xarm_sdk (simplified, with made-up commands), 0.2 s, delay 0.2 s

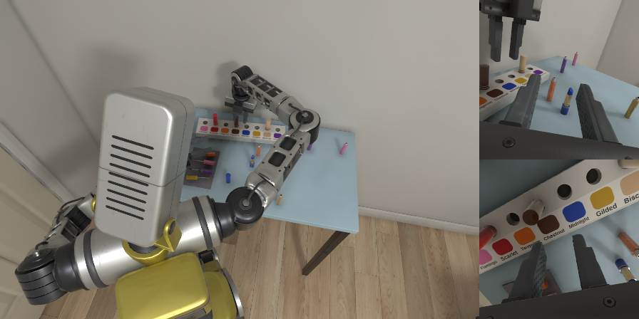R 494 -389 117, 1 0 -100, -65 -76 0, 30. L 393 -223 149, -2 -100 0, -100 2 1, 40. Base. Camera -216 -89 999, 50 -22 -84, -35 -94 3
right.set_servo_cartesian([494.4, -388.9, 117.1, -179.8, -0.3, -40.4])
right.set_gripper_position(234)
left.set_servo_cartesian([393.2, -222.6, 149.2, 67.6, -89.6, 21.3])
left.set_gripper_position(309)
base.move(0.0, 0.0, 0.0)

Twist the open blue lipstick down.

right.set_servo_cartesian([431.3, -386.7, 111.4, -180.1, 0.0, 3.1])
left.set_servo_cartesian([393.1, -222.7, 149.3, 79.2, -89.7, 9.8])
base.move(0.0, -0.1, 0.0)
